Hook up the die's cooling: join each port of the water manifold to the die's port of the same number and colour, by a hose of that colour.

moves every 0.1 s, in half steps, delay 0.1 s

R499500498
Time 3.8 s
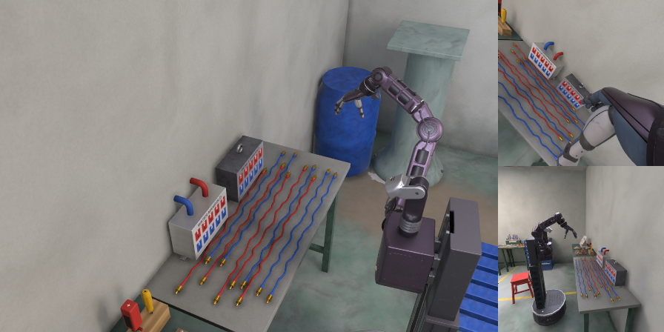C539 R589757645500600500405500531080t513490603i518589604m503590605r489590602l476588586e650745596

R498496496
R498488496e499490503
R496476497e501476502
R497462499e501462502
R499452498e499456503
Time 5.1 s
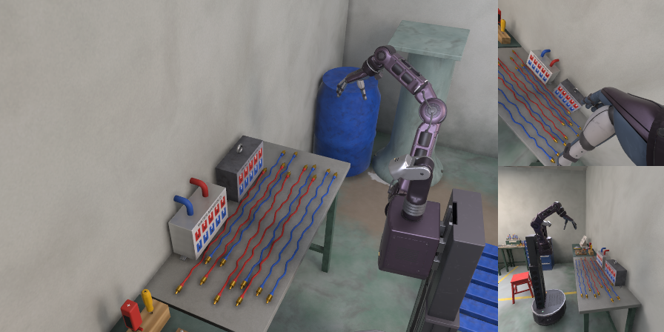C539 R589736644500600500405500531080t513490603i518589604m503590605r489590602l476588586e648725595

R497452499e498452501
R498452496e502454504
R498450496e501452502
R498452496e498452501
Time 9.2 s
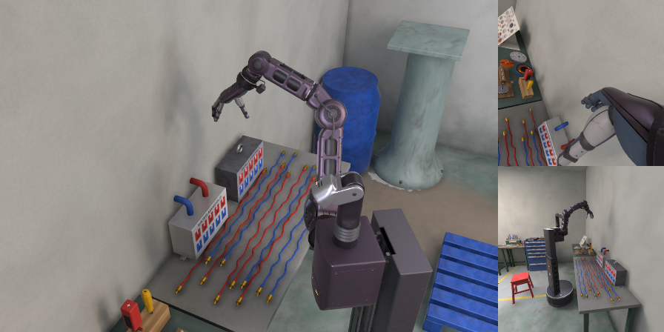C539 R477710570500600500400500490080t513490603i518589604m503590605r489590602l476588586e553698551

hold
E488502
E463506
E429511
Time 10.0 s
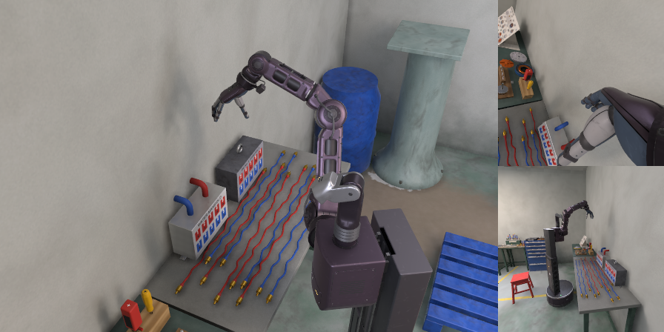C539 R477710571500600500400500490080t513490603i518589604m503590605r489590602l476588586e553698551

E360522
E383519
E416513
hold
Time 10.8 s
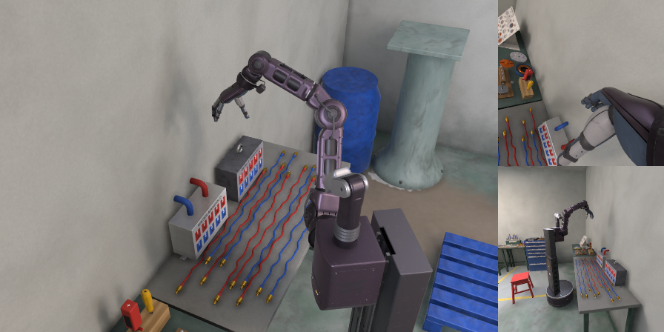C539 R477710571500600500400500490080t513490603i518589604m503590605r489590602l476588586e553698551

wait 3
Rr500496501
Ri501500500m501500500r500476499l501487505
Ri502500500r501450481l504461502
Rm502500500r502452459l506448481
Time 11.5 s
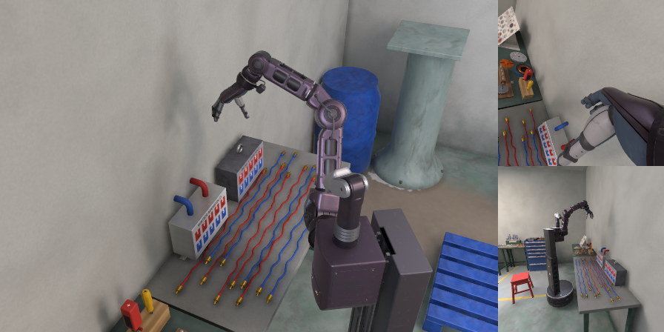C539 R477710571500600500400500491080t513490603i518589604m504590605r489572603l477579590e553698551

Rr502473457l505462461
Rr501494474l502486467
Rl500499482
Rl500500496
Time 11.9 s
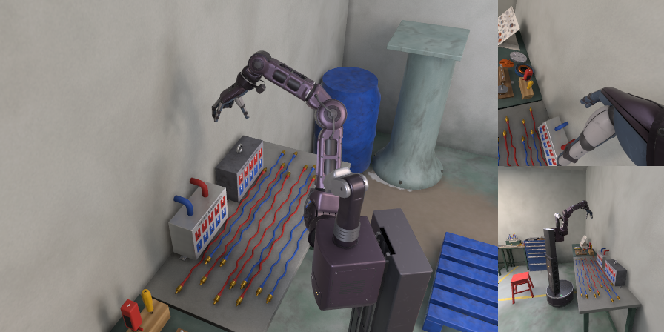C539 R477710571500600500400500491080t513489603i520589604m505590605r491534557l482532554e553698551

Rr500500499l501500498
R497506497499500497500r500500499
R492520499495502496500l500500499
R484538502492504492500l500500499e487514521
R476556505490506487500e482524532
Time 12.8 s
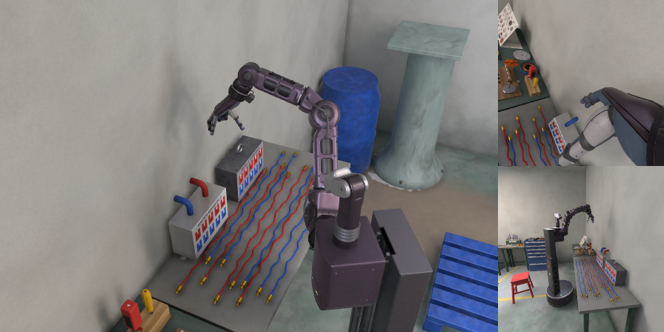C539 R472725572511599489401511495080t513489603i520589604m505590605r491534556l482532551e548703558

R465636485479514472500e459570561
R467648475479514472500e459584561
R472656464479514474500e459596561
R476662453480514474500e459608556
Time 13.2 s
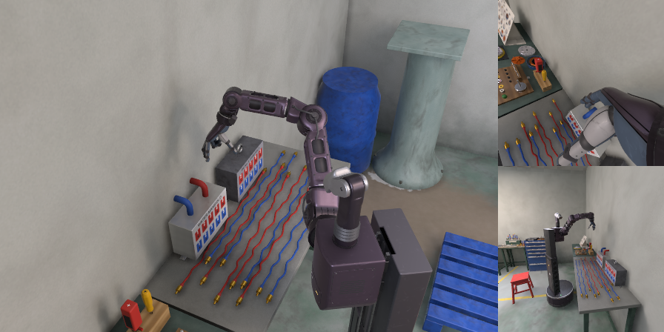C539 R466751569528593474404529501080t513489603i520589604m505590605r491534556l482532551e540716569

R481668447483508478500e461620551
R486680446489498485500e464634544
R491688449495488491500e473646534
R504688445498482499500e484652523
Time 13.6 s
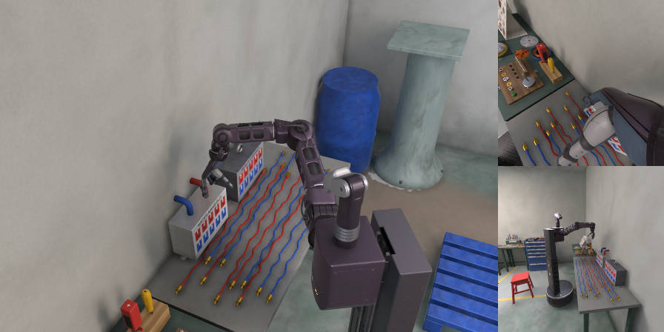C539 R462784560540584463410543501080t513489603i520589604m506590605r491534556l482532551e533739579

R515682439498482506500
R523672429495486511500e516660498
R529656426494492515500e537674485
R535638428492500518500e558674470
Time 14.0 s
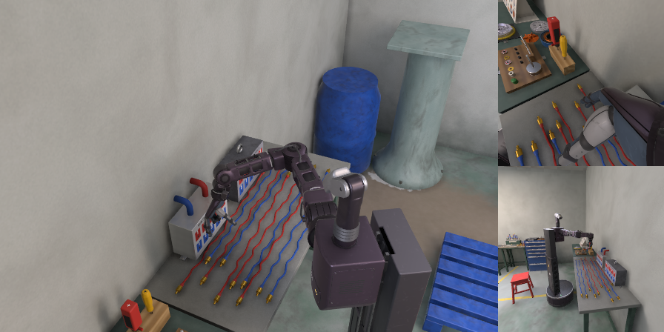C539 R465823546542584465409541489080t513489603i520589604m506590605r491534556l482532551e534776581

R541620428493504521500e569642460
R547604431494510524500e585628449
R548586438496516524500e594614438
R547568450498520525500e600598427
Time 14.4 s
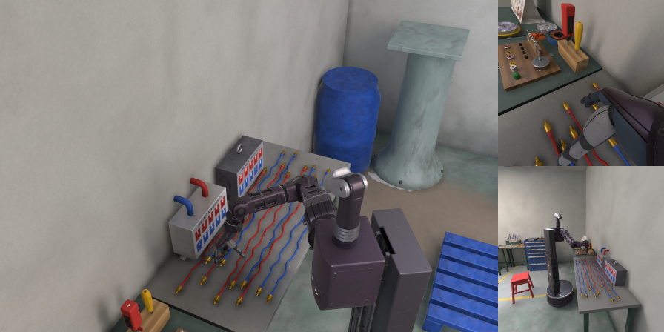C539 R472844535531587461405529490080t513489603i520589604m506590605r491534556l482532551e544796575

R547552461499524523500e603580422
R547540472502528520500e602564417
R546530483505532519500e601548415
R546522493508532516500e595534414
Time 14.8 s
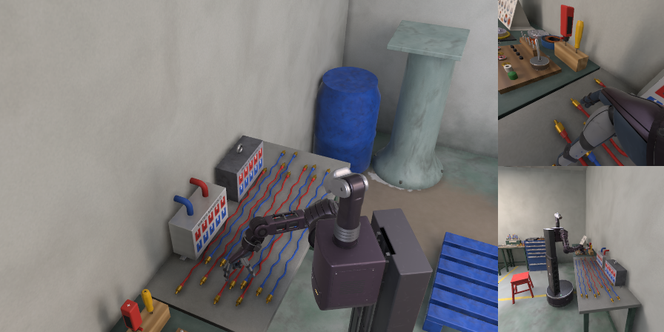C539 R480855527510590457401514505080t513489603i520589604m506590605r491534556l482532551e564813560

R547514502510530513500e587520417
R545508511512530512500
R544502514513528510500
R541500515512526507500
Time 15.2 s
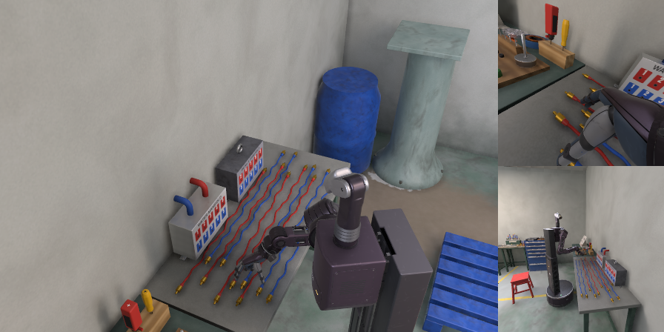C539 R489859527492592462404502526080t513489603i520589604m506590605r491534556l482532551e582818543

R537498516511522505500
R531498513512518503500
R525496513510514502500
R516496509506510500500
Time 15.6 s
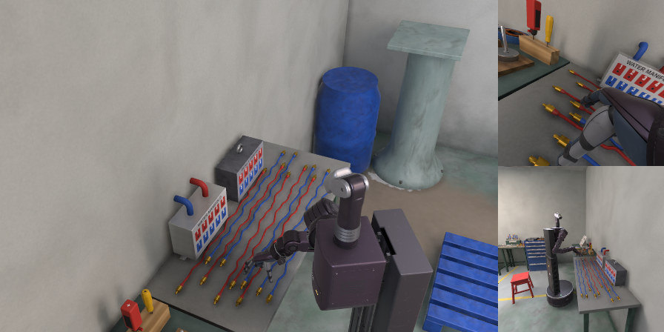C539 R496858531483594472409496541080t513489603i520589604m506590605r491534556l482532551e592817532

R511498505504506500500
hold
hold
hold
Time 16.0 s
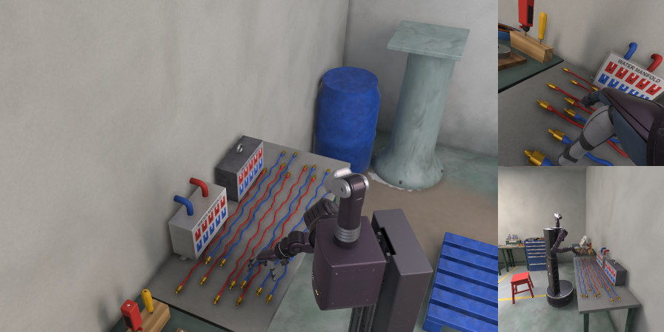C539 R499858533481595476411494545080t513489603i520589604m506590605r491534556l482532551e595816528

hold
hold
R497500497
hold
R497500497
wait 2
R496544498500502500500t500510501i500487501m500489500e496500509
R496580500t500512501i500485501m500488500e491506507
R497572501t500514501i500488500m500488500
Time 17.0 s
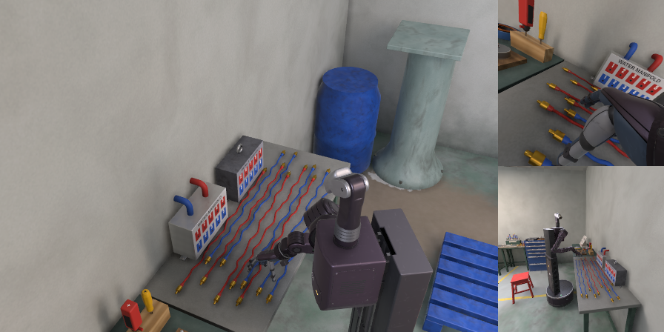C539 R499860532481595476411494546080t513492604i520585605m506587605r491534556l482532551e595816528

Rt500512500i500489500m500488500
Rt500512500i500488500m500488500
Rt500511500i500494500m500488500
R499500497t500504500i500495500m500495500
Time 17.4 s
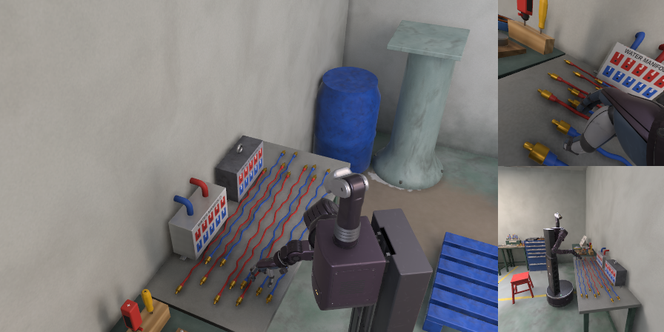C539 R499869533481595476411494546047t513509605i520567606m505570605r491534556l482532551e594817528

Rt500503500m500496500
Ri500498500
R499502497t501518496i499491498m500490497r500500498l500501498
R497514497t501510498i500494499m500495498r500500499l500500499e495498511
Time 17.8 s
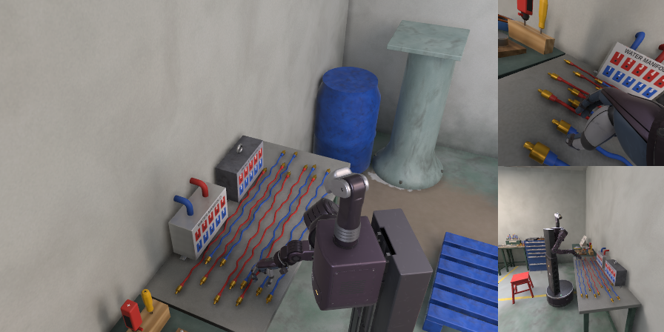C539 R499869533481595476411494546035t513515605i520563606m505563605r491534556l482532551e594817528

R496526494500498500500t500497500i501502500m500502500r500500501
R493534491t499491502r500500501l500500501
R493532491e490508504
R493526491e490508502
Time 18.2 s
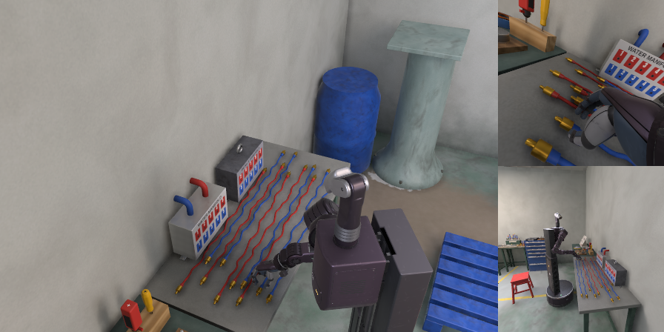C539 R498873532481595476411494545029t513519604i520561605m505561604r492534555l482533550e593818529

R496516494500500500500e493506501
R498508495e497504497
Re498502499
hold
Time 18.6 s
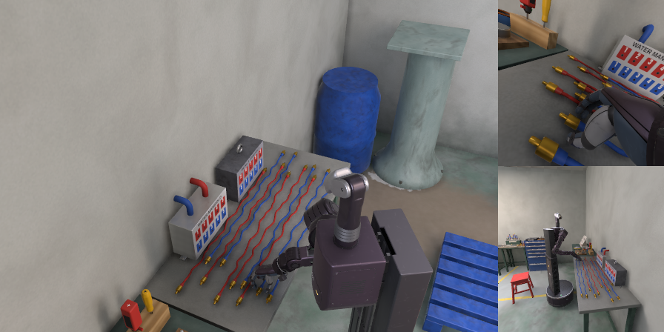C539 R497877531481595476411494545033t512517605i520562605m505562605r492534555l482533550e591819529

hold
Rt501501500
R496502498t501505500i500496500m500496500
hold
R494502498t500505500i500496500m500496500
Rt500505500i500496501m500496501
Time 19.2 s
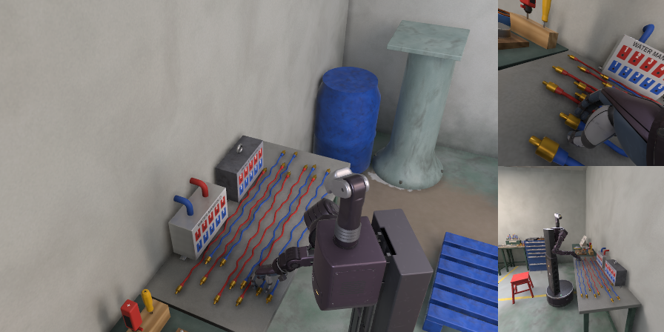C539 R497877531481595475411494545027t513519605i520559605m505559605r492534555l482533550e591819529

Rt500506500i500496501m500496501
Rt500506500i500495500m500495500
Rt500507499i500492499m500494499
Rt500507500m500494500
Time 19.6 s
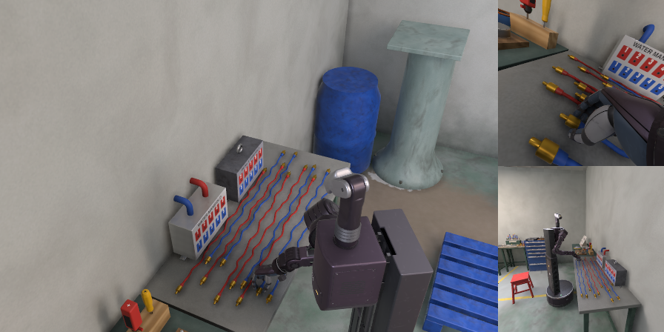C539 R497877531481595476411494545018t513523605i520553606m506554605r492534555l482533550e591819529

Rt500503499i499499500m500495500
Rt500502499m500495500
Rt500509498i499495499m500498499
Rt501517495i499491497m499495497r500500498l501500498
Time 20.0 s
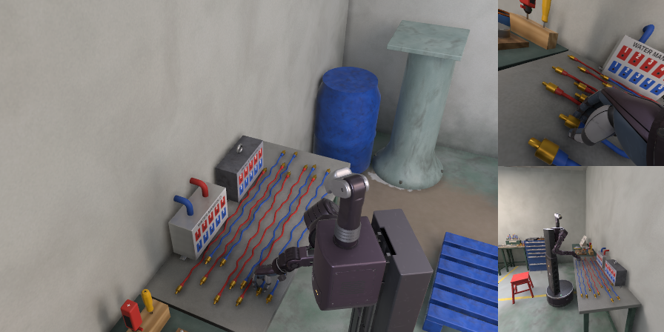C539 R497877531481595476411494545015t513523605i520552606m506549606r492534555l482533550e591819529

Rt502524492i498489496m499492496
Rt502524491i498489496m499491495r500500497l501500498
Ri498488496l501500498
R496490498500502500500r500500498
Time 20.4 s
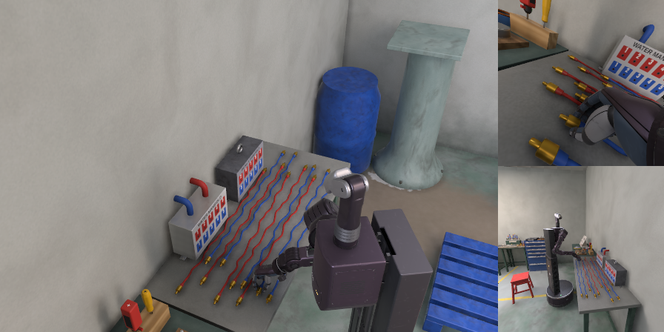C539 R497877531481595476411494545012t512525605i520551606m505549605r492534553l482533548e591819529

R489472500498506499500t503522492r500500498l500500498
R479460504496514498500t503519494i498489496m500492497r500500498l500500498
R470460509494526498500t502516495i498491497m500493497r500500498e480520481
R466468514494536498500t503518494i498490496m500492496r500500498l500500498e470526479
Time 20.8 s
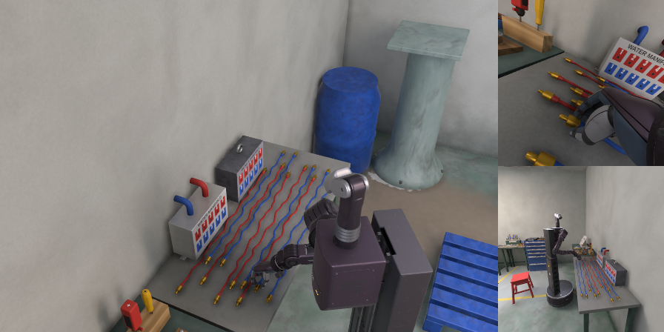C539 R494871532479595475415496553012t512525605i520551606m505550605r492533550l482533545e589821527

R461476520494540498500t503521493i498489496m499491496r500501498e461530484
R458482528494540498500t503522492i498488495m499490495l500501499e455530494
R457484536493540497500r500501499l500501499e446530503
R457486545493540497500r500501499e445524518
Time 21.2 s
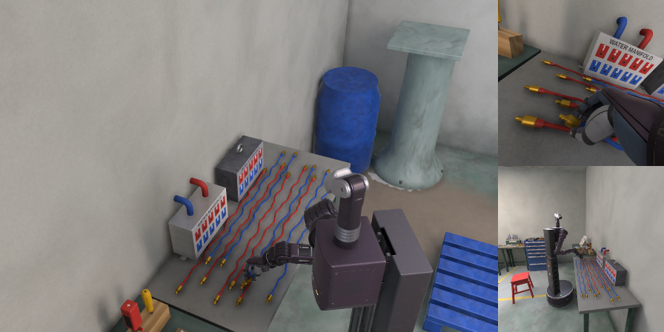C539 R487867536475594477430499572012t512525605i520550605m505549605r492534548l482534544e583826525

R459490552493540497500t504522492l500501499e443518528
R460492559494542498500t504519493i498490496m499492496e441518523
R463496567494540498500t503516495i498491497m500493497r499501499
R466498575494540498500m500493497e435524494
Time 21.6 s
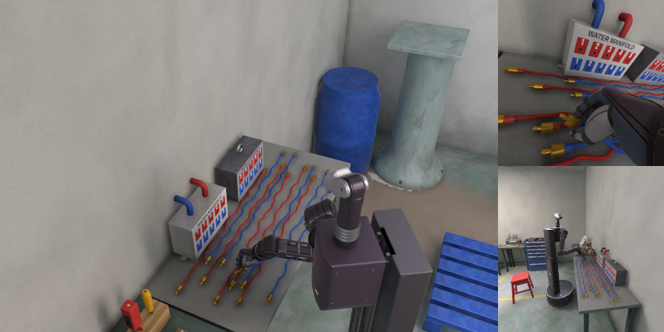C539 R479865547470593480453504588012t513525605i520551605m505549605r492535547l482535543e572830529

R470500581493540497500e431520493
R477502586493540497500t502518494i498489496m499492496r500501500e434514502
R482504590493540497500t502520493i498488496m499491496e438506517
R488504595494540498500t503522492i498487495m499490495e442500525
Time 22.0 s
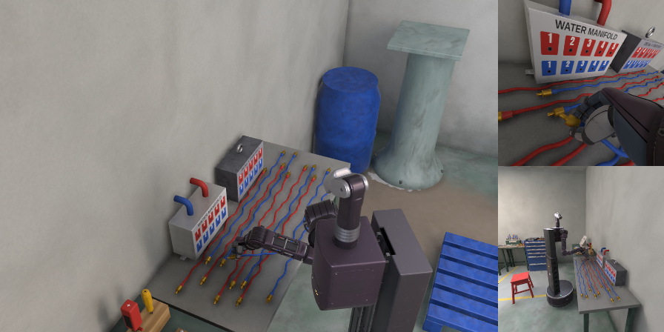C539 R474866564467593483478510597012t513525605i520551606m505549605r491536547l482535543e560833528

R493504599494540498500
R497504601495540496500
R502504598494540498500
R507504596494542498500
